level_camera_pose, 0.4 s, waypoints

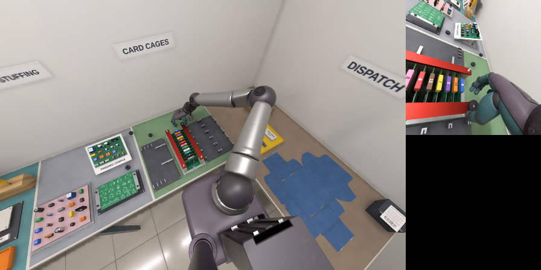R -150 724 555, 0 100 0, -100 0 -1, 43, tips 7 15 124, 23 73 125, 6 73 125, -10 40 66, -21 39 60. Base. Camera 824, 0 84 55, 100 0 0
R463681389500600500400500499043t500500500i500500500m500500500r500500500l500500500 B500500500

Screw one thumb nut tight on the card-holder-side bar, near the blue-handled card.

R465681393500600500404500472037t508506500i500500499 B500500501
